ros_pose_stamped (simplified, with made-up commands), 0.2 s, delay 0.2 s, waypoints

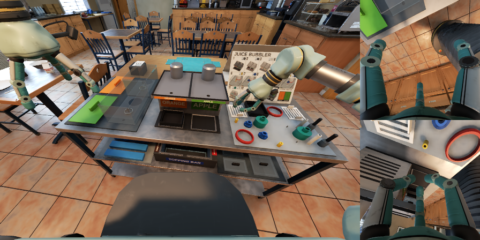R 552 -283 137, 15 37 -92, -94 35 -1, 23, tips 0 -20 146, 17 10 147, -17 9 147. L 403 320 320, 0 0 -100, 0 -100 0, 142, tips 0 82 147, 71 -41 147, -71 -41 147. Base. Camera 106 0 501, 69 0 -72, 0 -100 0
right_pose: {position: {x: 0.5518, y: -0.2831, z: 0.1370}, orientation: {x: -0.560, y: 0.803, z: 0.111, w: 0.168}}
right_gripper: {position: 0.0234}
right_thumb: {thumb_x: 0.0000, thumb_y: -0.0197, thumb_z: 0.1464}
right_index: {index_x: 0.0173, index_y: 0.0098, index_z: 0.1469}
right_middle: {middle_x: -0.0170, middle_y: 0.0095, middle_z: 0.1467}
left_pose: {position: {x: 0.4034, y: 0.3204, z: 0.3204}, orientation: {x: -1.000, y: 0.000, z: 0.001, w: 0.000}}
left_gripper: {position: 0.1421}
left_thumb: {thumb_x: 0.0000, thumb_y: 0.0820, thumb_z: 0.1466}
left_index: {index_x: 0.0711, index_y: -0.0410, index_z: 0.1465}
left_middle: {middle_x: -0.0711, middle_y: -0.0410, middle_z: 0.1465}
base: {forward: 0.0000, left: 0.0000, turn_left: 0.000}

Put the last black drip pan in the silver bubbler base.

right_pose: {position: {x: 0.6098, y: -0.3292, z: 0.1390}, orientation: {x: -0.637, y: 0.743, z: 0.135, w: 0.154}}
right_gripper: {position: 0.0239}
right_thumb: {thumb_x: 0.0000, thumb_y: -0.0204, thumb_z: 0.1472}
right_index: {index_x: 0.0174, index_y: 0.0098, index_z: 0.1469}
right_middle: {middle_x: -0.0171, middle_y: 0.0095, middle_z: 0.1467}
left_pose: {position: {x: 0.4035, y: 0.3214, z: 0.3202}, orientation: {x: -1.000, y: 0.000, z: 0.001, w: 0.000}}
base: {forward: -0.0002, left: -0.0002, turn_left: 0.000}
